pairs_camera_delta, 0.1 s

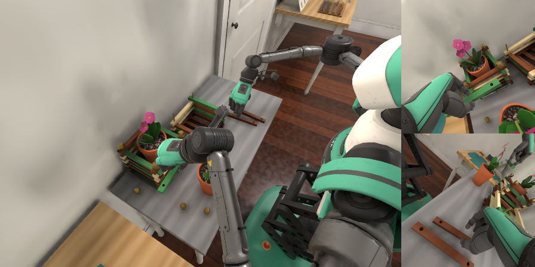R 178 -94 920, 0 62 79, -46 70 -55, 12, tips 15 28 124, 15 66 126, 6 44 74, -10 40 66, -21 39 60. L -64 86 575, 1 61 79, 90 34 -27, 2, tips 15 -35 124, 16 -61 125, 7 -45 63, -10 -43 56, -22 -41 51. Base. Camera 1514, 0 -61 -79

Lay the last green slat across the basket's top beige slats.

R: position x=+0 y=+0 z=+1 rotation rx=-0.1 ry=+0.0 rz=+0.0 grip=-1 thumb thumb_x=+0 thumb_y=+0 thumb_z=+0 index index_x=+0 index_y=+0 index_z=+0 middle middle_x=+0 middle_y=+0 middle_z=+0 ring ring_x=+0 ring_y=+0 ring_z=+0 little little_x=+0 little_y=+0 little_z=+0 | L: position x=+2 y=-19 z=+14 rotation rx=-0.3 ry=-6.3 rz=-7.1 grip=-2 thumb thumb_x=+2 thumb_y=-18 thumb_z=-6 index index_x=+3 index_y=+18 index_z=-7 middle middle_x=+0 middle_y=+0 middle_z=+0 ring ring_x=+0 ring_y=+0 ring_z=+0 little little_x=+0 little_y=+0 little_z=+0 | base forward=+0 left=+0 turn_left=+0.0
